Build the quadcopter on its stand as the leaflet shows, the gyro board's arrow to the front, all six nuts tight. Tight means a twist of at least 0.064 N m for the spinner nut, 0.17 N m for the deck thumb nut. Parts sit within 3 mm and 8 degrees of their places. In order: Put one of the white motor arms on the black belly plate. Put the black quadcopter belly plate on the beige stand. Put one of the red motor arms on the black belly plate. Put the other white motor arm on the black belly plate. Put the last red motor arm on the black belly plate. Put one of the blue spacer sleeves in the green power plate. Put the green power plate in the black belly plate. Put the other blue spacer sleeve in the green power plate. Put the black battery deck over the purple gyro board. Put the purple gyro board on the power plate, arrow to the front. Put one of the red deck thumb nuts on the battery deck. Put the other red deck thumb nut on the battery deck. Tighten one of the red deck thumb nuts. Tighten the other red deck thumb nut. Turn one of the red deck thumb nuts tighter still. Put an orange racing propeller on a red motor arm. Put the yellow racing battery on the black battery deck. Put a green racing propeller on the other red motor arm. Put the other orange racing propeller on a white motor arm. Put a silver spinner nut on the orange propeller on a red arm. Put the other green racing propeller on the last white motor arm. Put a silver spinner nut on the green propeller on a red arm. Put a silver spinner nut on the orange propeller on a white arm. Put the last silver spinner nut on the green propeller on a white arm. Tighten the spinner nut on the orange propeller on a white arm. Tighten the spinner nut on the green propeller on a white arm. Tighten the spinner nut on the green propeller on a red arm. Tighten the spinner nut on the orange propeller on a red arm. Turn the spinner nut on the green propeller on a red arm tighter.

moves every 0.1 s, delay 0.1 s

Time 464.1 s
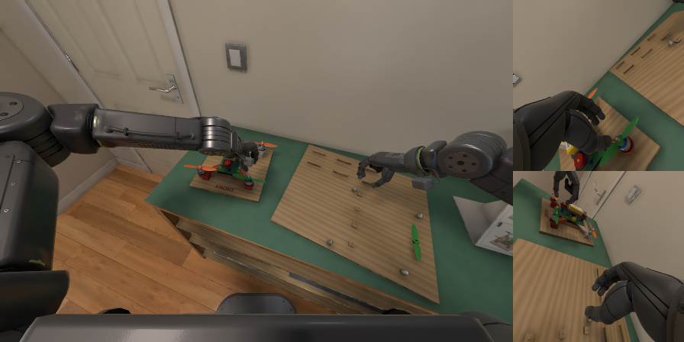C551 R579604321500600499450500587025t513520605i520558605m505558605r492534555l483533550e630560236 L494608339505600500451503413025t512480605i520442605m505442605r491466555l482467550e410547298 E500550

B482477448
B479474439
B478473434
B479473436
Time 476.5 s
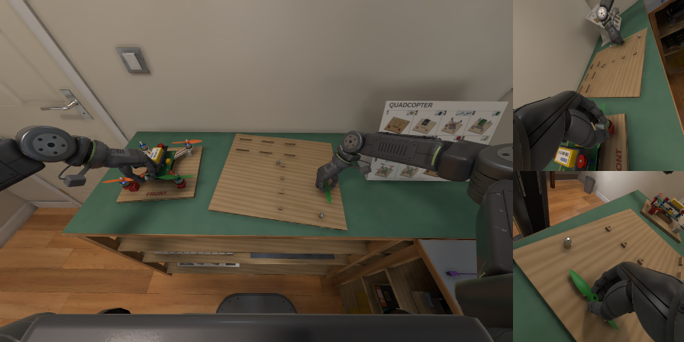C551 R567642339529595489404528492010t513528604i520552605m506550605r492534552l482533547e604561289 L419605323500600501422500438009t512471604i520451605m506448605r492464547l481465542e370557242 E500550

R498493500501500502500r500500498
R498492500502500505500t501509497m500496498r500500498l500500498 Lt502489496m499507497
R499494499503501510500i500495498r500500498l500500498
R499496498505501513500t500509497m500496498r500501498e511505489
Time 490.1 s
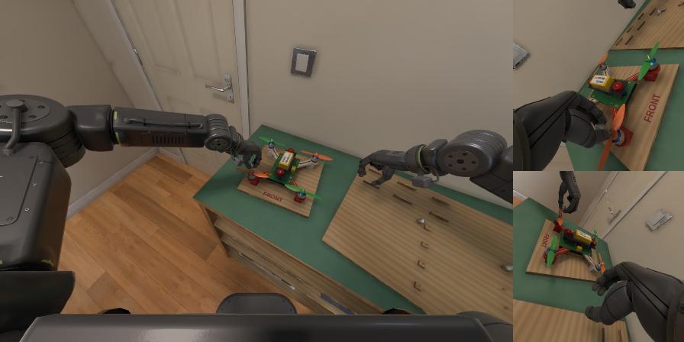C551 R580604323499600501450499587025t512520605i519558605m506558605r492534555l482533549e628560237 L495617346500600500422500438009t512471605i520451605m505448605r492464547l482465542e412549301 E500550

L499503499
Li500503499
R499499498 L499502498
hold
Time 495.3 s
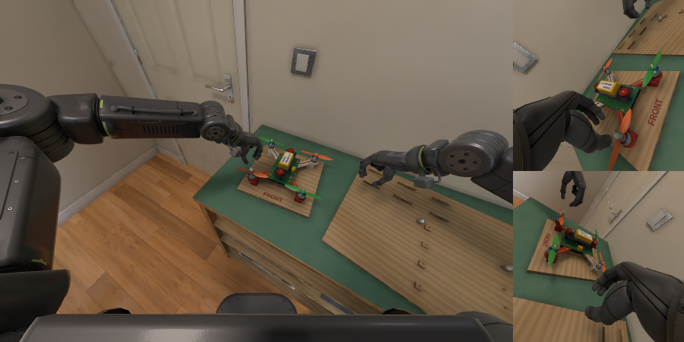C551 R580604322500600500450500587025t512520605i519558605m506558605r492534555l482533549e628560237 L494608346500600500422500438024t513479605i520442605m505442605r492466556l482467550e411544300 E500550

B499498497
B497492489
B494483477
L503499497500500500500 B490474464
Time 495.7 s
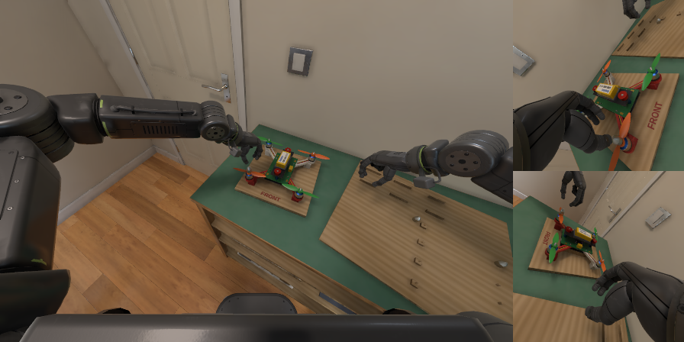C551 R581604322500600500450500587025t512520605i519558605m506558605r492534555l482533549e630560236 L495608345500600500422500438024t513479605i520442605m505442605r492466556l482467550e413544299 E500550

R505500498 B486466453
B483460443
B480455435
B478450430
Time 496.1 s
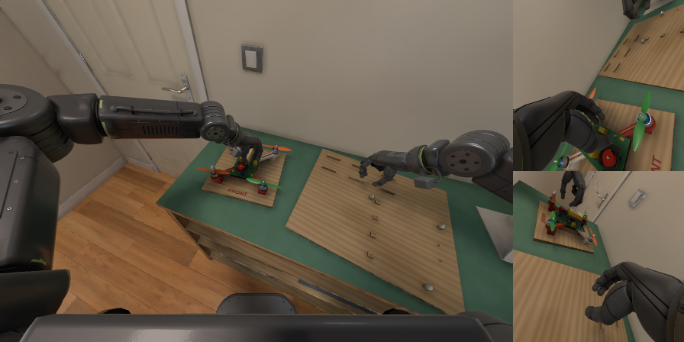C551 R580604322500600500450500587025t512520605i519558605m506558605r492534555l482533549e628560236 L494608345500600500422500438024t513479605i520442605m505442605r492466556l482467550e411544299 E500550

B477447426
B476446423
B476447423
B477448426
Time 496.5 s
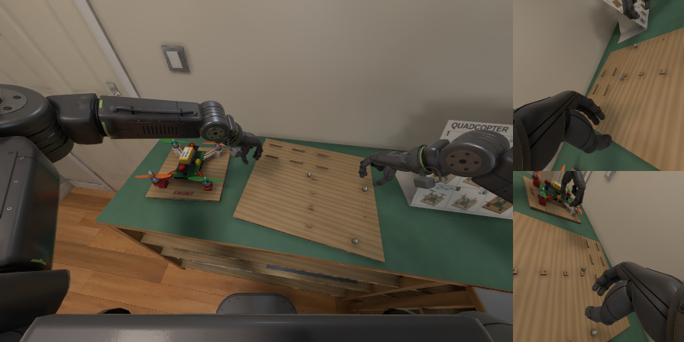C551 R580604322499600500450500587025t512520605i519558605m506558605r492534555l482533549e627560236 L494608345500600500422500438024t513479605i520442605m505442605r492466556l482467550e410544299 E500550

B479451430
B481455436
B483461445
B486468455
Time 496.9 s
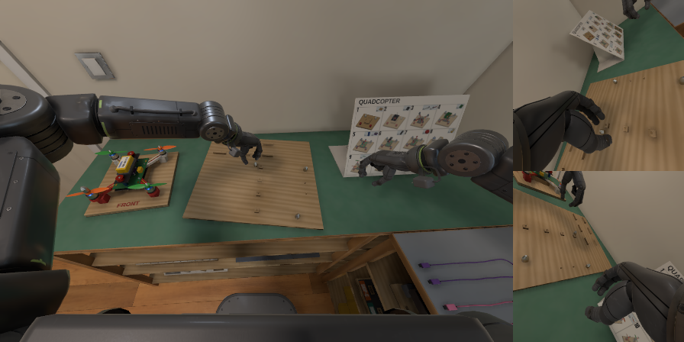C551 R579604323499600500450499587025t512520605i519558605m506558605r492534555l482533549e624559240 L493608346500600500422500438024t513479605i520442605m505442605r492466556l482467550e406545299 E500550

B490476466
B494485478
B498493490
hold
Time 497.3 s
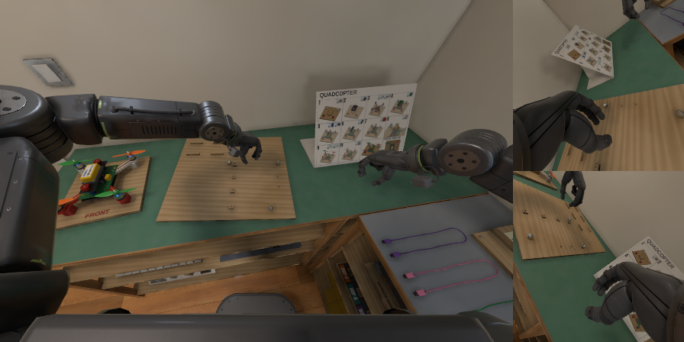C550 R579604323499600500450499587025t512520605i519558605m506558605r492534555l482533549e627559238 L493608346500600500422500438024t513479605i520442605m505442605r492466556l482467550e409545300 E500550

hold
L500499499
hold
hold
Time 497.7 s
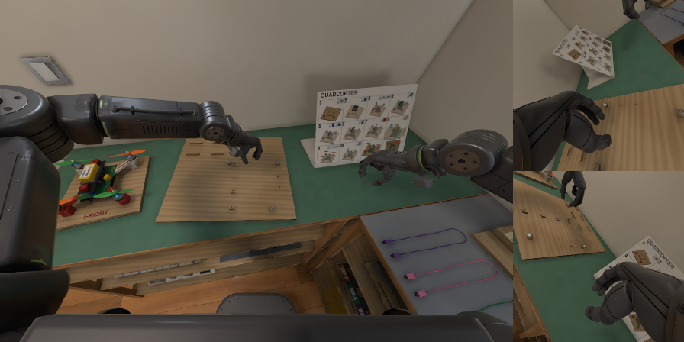C551 R580604322500600500450500587025t512520605i519558605m506558605r492534555l482533549e628560237 L494608346500600500422500438024t513479605i520442605m505442605r492466556l482467550e411545299 E500550

hold
hold
hold
hold
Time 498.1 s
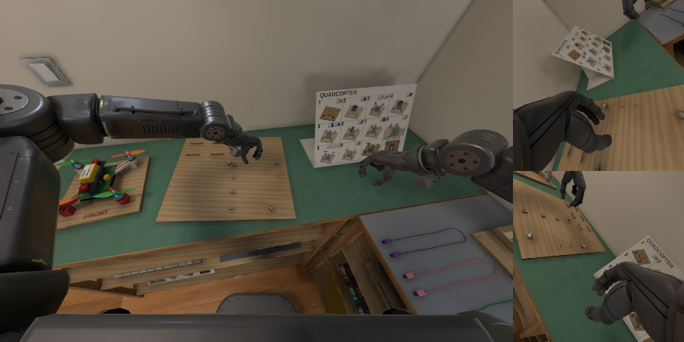C551 R580604323500600500450500587025t512520605i519558605m506558605r492534555l482533549e628559237 L494608346500600500422500438024t513479605i520442605m505442605r492466556l482467550e411545299 E500550

hold
L504499492t500502500i500499500m500499500
L508499484500499500500
L516499472500497500500
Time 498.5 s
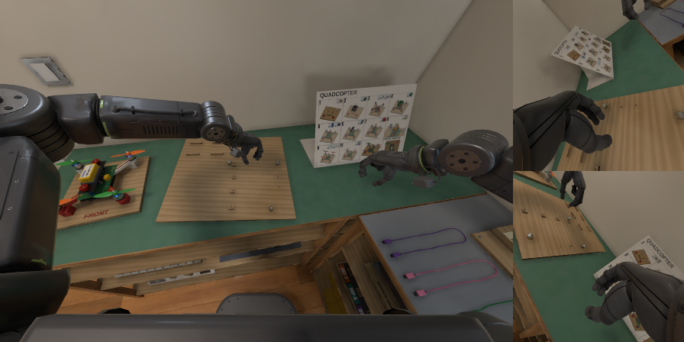C551 R580604323500600500450500587025t512520605i519558605m506558605r492534555l482533549e628560237 L496608344500600500422500438026t513480605i520441605m505441605r492466556l482467550e411544300 E500550

L522500463500496500500
L527501455500496500500
L529504452500496500500
L528514454500497499500
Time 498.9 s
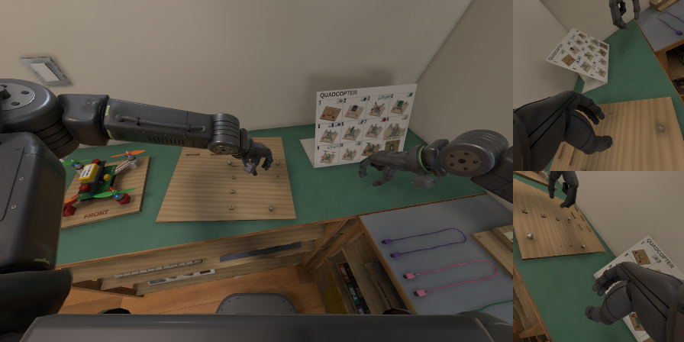C551 R580604323500600500450500587025t512520605i519558605m506558605r492534555l482533549e628560237 L504608330499600500425500434027t513481605i520441605m505441605r492466556l482467550e415543302 E500550

L524526460500497499500e524517512
L516538472e520525511
L509543483
L503538491
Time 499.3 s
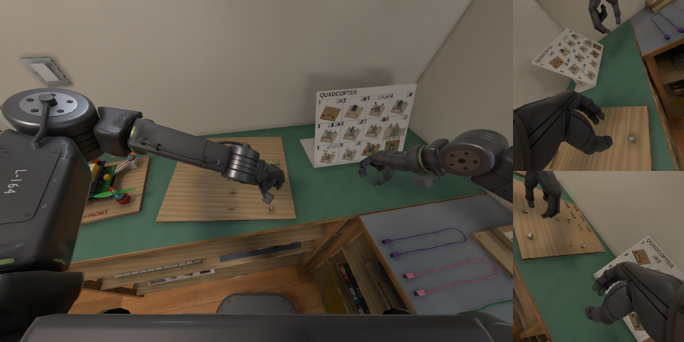C551 R580604323500600500450500587025t512520605i519558605m506558605r492534555l482533549e628559237 L511620319500600500427500432027t513481605i520441605m505441605r492466556l482467550e422551305 E500550

L501529495
L499516498
L499507499
hold
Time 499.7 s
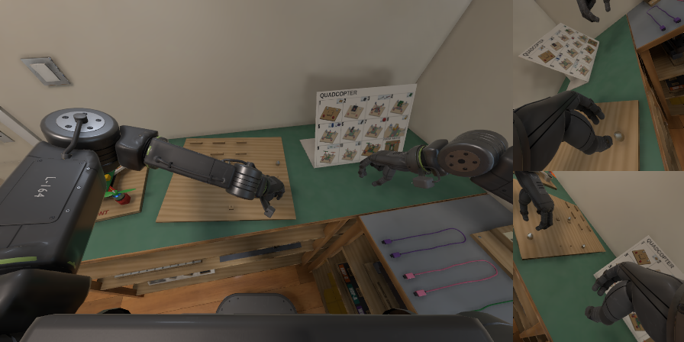C551 R580604323500600500450500587025t512520605i519558605m506558605r492534555l482533549e628560237 L512628318500600500427500432027t513481605i520441605m505441605r492466556l482467550e423557306 E500550

L499500499
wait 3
L499507499500499500500
L499516499
L499522499
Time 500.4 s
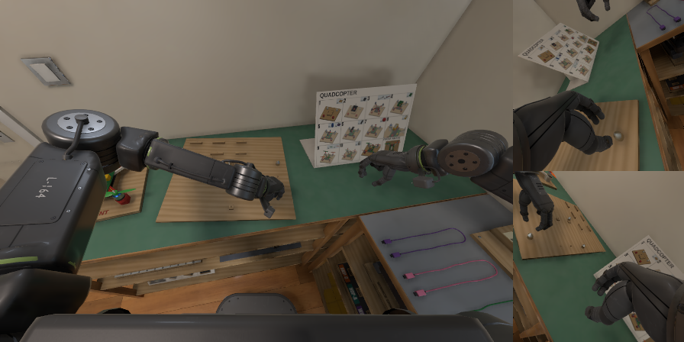C551 R580604323500600500450500587025t512520605i519558605m506558605r492534555l482533549e628559237 L512629318500600500427500431027t513481605i520441605m505441605r492466556l482467550e423559306 E500550

L499523500e506514501
L499521499e506512501
L500519499e504513500
L499517499
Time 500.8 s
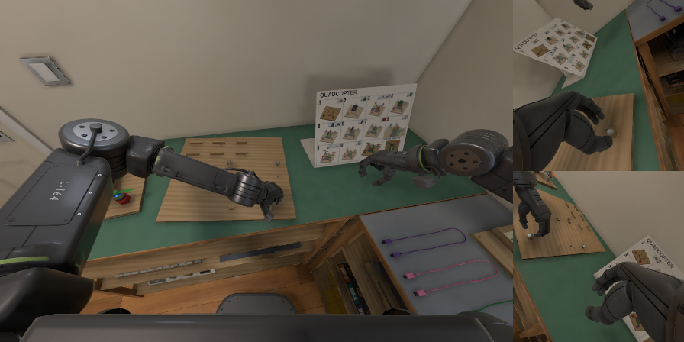C551 R580604323500600500450500587025t512520605i519558605m506558605r492534555l482533549e628559237 L512636319500600500427500431027t513481605i520441605m505441605r492466556l482467550e425563306 E500550

L499515499
L499510499
L499504499
hold
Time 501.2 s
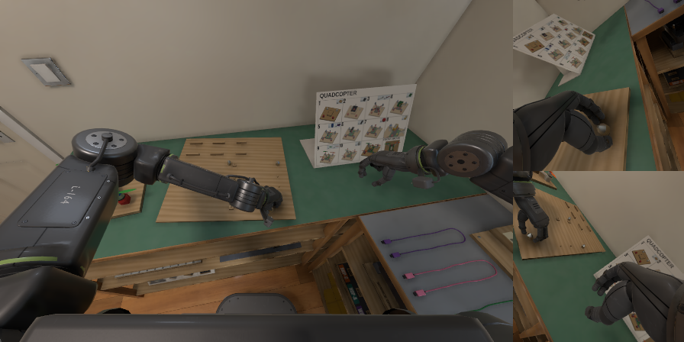C551 R580604323500600500450500587025t512520605i519558605m506558605r492534555l482533549e628560237 L512642319500600500427500431027t513481605i520441605m505441605r492466556l482467550e425568306 E500550

Lt500496500i500503500m500502500
Lt500494500i500505500m500505500
Li500505500
Lt500495500i500505500m500505500
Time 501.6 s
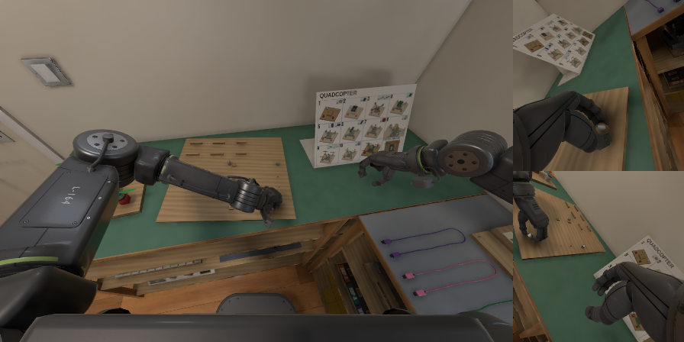C551 R580604323500600500450500587025t512520605i519558605m506558605r492534555l482533549e628559237 L512642318500600500427500431018t513476605i520445605m505445605r492466556l482467550e425568306 E500550

Lt500495500i500505500m500505500
Lt500495500i500505500m500505500
Lm500503500
Lt500495498i500501499m500502499r500500499
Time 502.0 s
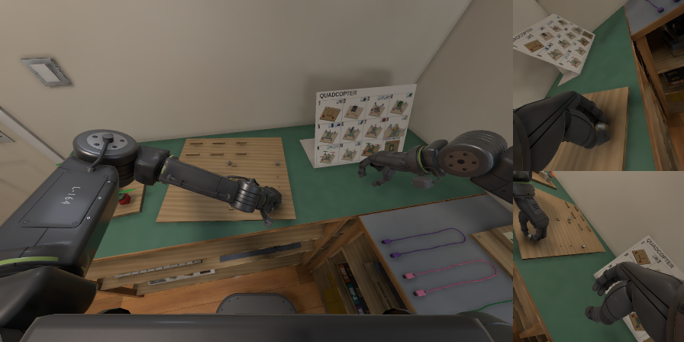C551 R580604323500600500450500587025t512520605i519558605m506558605r492534555l482533549e628560237 L512642319500600500427500431011t513473605i520450606m505449606r492466556l482467550e425568306 E500550

Lt500491497i499503499m500503498r500500498l501500498
Li499502499r500500497
Li499504499m500505498
Lr500500498l501500498
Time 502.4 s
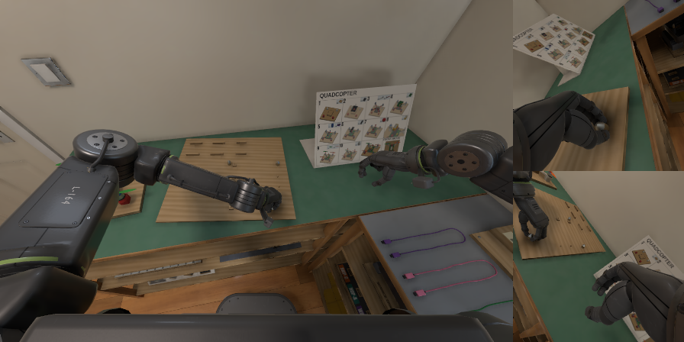C551 R580604323500600500450500587025t512520605i519558605m506558605r492534555l482533549e628559237 L512642318500600500427500431010t513471604i519449605m505448605r492466553l483467548e425568306 E500550

Lr500500498
Lr500500498l500500498
hold
Lr500500498l500500498
R498499500t500499500i500501500m500501500 L499498499
R491500505500501500500 L499492499
